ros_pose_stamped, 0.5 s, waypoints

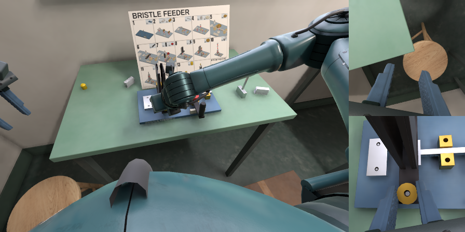R 480 -62 861, 57 11 -81, 19 -98 0, 26. L 401 300 981, 0 0 -100, -86 51 0, 36. Base. Head -12 50. Camera 105 -16 1252, 63 -13 -77, -21 -98 0
right_pose: {position: {x: 0.4800, y: -0.0618, z: 0.8610}, orientation: {x: -0.948, y: -0.089, z: -0.304, w: 0.027}}
right_gripper: {position: 0.0262}
left_pose: {position: {x: 0.4011, y: 0.3004, z: 0.9810}, orientation: {x: 0.496, y: -0.869, z: 0.001, w: 0.001}}
left_gripper: {position: 0.0359}
base: {forward: 0.0000, left: 0.0000, turn_left: 0.000}
head: {pan: -0.210, tilt: 0.872}

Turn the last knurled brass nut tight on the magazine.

right_pose: {position: {x: 0.4810, y: -0.0601, z: 0.8629}, orientation: {x: -0.906, y: 0.287, z: -0.297, w: -0.090}}
right_gripper: {position: 0.0002}
left_pose: {position: {x: 0.4008, y: 0.3003, z: 0.9814}, orientation: {x: 0.495, y: -0.869, z: 0.001, w: 0.001}}
